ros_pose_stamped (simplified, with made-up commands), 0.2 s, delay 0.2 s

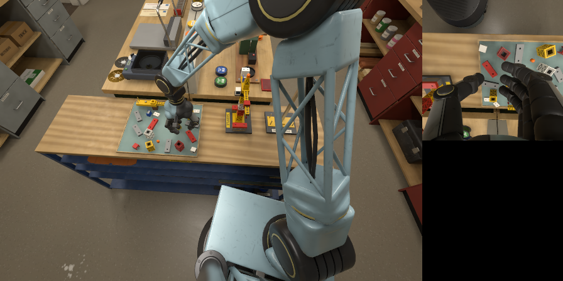R 422 476 998, 0 -2 -100, -18 98 -2, 33, tips 0 -30 175, 30 26 178, 0 26 178, -30 26 178. Base. Camera 4 222 1703, 47 13 -87, 28 -96 0
pose: {position: {x: 0.4222, y: 0.4758, z: 0.9982}, orientation: {x: 0.090, y: -0.996, z: 0.009, w: 0.003}}
gripper: {position: 0.0335}
thumb: {thumb_x: 0.0000, thumb_y: -0.0304, thumb_z: 0.1748}
index: {index_x: 0.0303, index_y: 0.0264, index_z: 0.1778}
middle: {middle_x: 0.0000, middle_y: 0.0264, middle_z: 0.1778}
ring: {ring_x: -0.0303, ring_y: 0.0264, ring_z: 0.1778}
base: {forward: 0.0000, left: 0.0000, turn_left: 0.000}

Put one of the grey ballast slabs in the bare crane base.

pose: {position: {x: 0.4115, y: 0.5591, z: 0.9255}, orientation: {x: 0.099, y: -0.995, z: 0.004, w: -0.001}}
gripper: {position: 0.0371}
thumb: {thumb_x: 0.0000, thumb_y: -0.0314, thumb_z: 0.1760}
index: {index_x: 0.0303, index_y: 0.0295, index_z: 0.1780}
middle: {middle_x: 0.0000, middle_y: 0.0295, middle_z: 0.1780}
ring: {ring_x: -0.0303, ring_y: 0.0295, ring_z: 0.1780}
